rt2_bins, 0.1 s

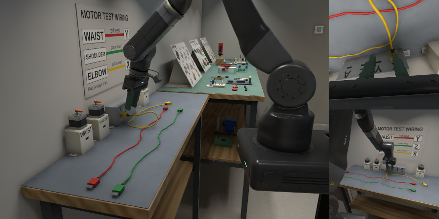R 564 -229 76, 26 -9 -96, 33 94 0, 35. Camera 332 744 362, 10 -95 -29, -99 -10 -1

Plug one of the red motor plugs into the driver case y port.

0 121 118 131 128 128 115 174
